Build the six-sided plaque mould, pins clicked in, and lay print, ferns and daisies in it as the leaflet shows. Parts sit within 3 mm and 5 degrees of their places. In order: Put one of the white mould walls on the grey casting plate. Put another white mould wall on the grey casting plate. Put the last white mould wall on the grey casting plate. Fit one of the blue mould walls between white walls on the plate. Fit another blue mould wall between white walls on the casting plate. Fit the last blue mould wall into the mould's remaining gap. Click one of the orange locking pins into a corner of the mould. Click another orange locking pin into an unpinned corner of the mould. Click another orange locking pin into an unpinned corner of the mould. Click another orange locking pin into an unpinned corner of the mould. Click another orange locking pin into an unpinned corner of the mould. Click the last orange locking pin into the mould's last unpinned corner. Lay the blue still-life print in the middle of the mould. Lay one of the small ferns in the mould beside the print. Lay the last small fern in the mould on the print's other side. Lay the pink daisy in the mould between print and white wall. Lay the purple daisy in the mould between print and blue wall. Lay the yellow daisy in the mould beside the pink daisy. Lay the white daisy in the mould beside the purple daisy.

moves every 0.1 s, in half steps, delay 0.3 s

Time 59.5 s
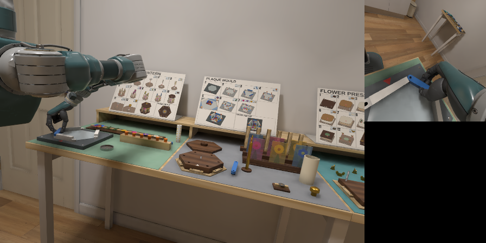C512 R363574487504600500403504475012t516532624i523558626m506559626r490543556l478542551e449497457

Rt500504499i500496499m500498499
Rt499500500i500499500m500499500
Rt500499500i500501500m500501500
Rt500498500i499502500m500502500
Rt500498500i499502500m500503500
Rt500497500i500503500m500503500
Rt500492500i500512499m500509499r500499504l500499501
Rt500490500i500513499m500511500l501497503
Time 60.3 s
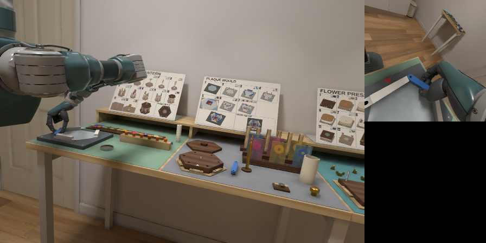C512 R363574487504600500403504475017t516530624i523561626m507562626r490543556l478542551e449497457

Rt500494500i500509499m500509500r500498507l501498505
Rl500499503
Rr500500504l500500502
Rr500500502l500500502
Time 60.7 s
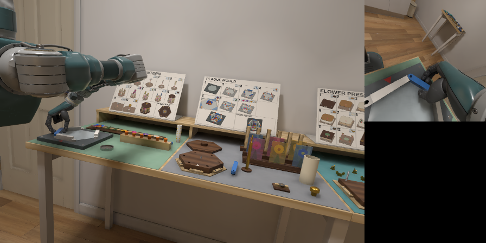C512 R363575488504600500403504475035t515522624i523572626m507571625r490542559l478540553e449497457

Rr500500502
Rr500500502
Rr500500502l501500502
R497496499
R496490497
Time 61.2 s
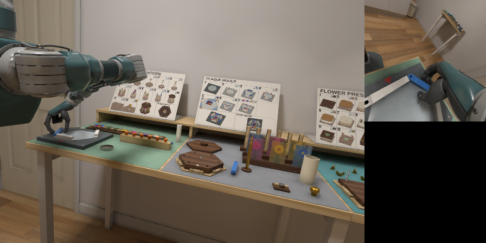C512 R363574487504600500403504475038t515521624i523573625m507573626r490541565l478539558e449497457

R498478496l500500501
R501456497
R501428497
R514416493500494500500
R538424486499484498500
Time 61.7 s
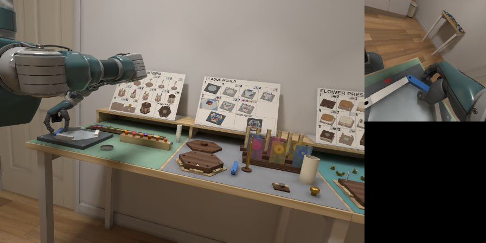C512 R363571487504600500403504475038t515521624i523573625m507573626r490541566l479539559e450494457

R569446478499472498500
R599472470499462498500
R619492465500456500500
R624500463499452498500
